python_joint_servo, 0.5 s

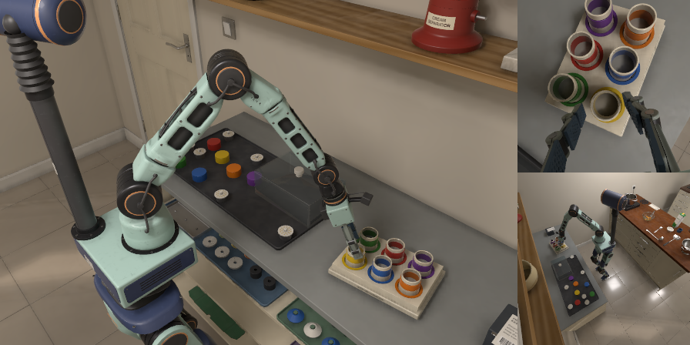R joints 27 37 -8 110 4 12 8, 489 -319 915, 26 -24 -94, -69 -73 0, 65. Torso joints 412. Base. Camera -310 -869 1865, 52 62 -59, 75 -66 -5
arm.servo_j([0.470, 0.650, -0.132, 1.927, 0.061, 0.215, 0.140])
arm.gripper.move(0.065)
torso.move(0.412)
base.move(0.000, 0.000, 0.000)

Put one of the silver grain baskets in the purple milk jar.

arm.servo_j([0.285, 0.471, -0.163, 2.029, 0.012, 0.270, 0.185])
arm.gripper.move(0.059)
